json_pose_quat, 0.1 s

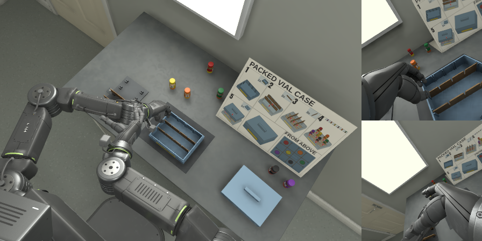R 425 95 382, 28 92 -28, 89 -36 -28, 81, tips 13 -10 103, 18 89 104, 3 90 105, -11 90 102, -24 88 86. L 574 76 83, 4 -22 -97, -100 -1 -4, 17, tips 13 -25 104, 20 -54 106, 5 -54 105, -8 -34 54, -18 -33 48. Base. Camera 294 -228 1093, 29 23 -93, 62 -78 0
{"right": {"position": [0.425, 0.095, 0.382], "rotation": [0.422, -0.706, -0.376, -0.426], "gripper": 0.081, "thumb": [0.013, -0.010, 0.103], "index": [0.018, 0.089, 0.104], "middle": [0.003, 0.090, 0.105], "ring": [-0.011, 0.090, 0.102], "little": [-0.024, 0.088, 0.086]}, "left": {"position": [0.574, 0.076, 0.083], "rotation": [0.065, 0.706, -0.699, 0.093], "gripper": 0.017, "thumb": [0.013, -0.025, 0.104], "index": [0.020, -0.054, 0.106], "middle": [0.005, -0.054, 0.105], "ring": [-0.008, -0.034, 0.054], "little": [-0.018, -0.033, 0.048]}, "base": [0.000, 0.000, 0.000]}

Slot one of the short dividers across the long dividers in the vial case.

{"right": {"position": [0.425, 0.096, 0.382]}, "left": {"position": [0.564, 0.144, 0.084], "rotation": [0.054, 0.706, -0.703, 0.073], "index": [0.019, -0.054, 0.106], "ring": [-0.009, -0.034, 0.055], "little": [-0.018, -0.033, 0.049]}}
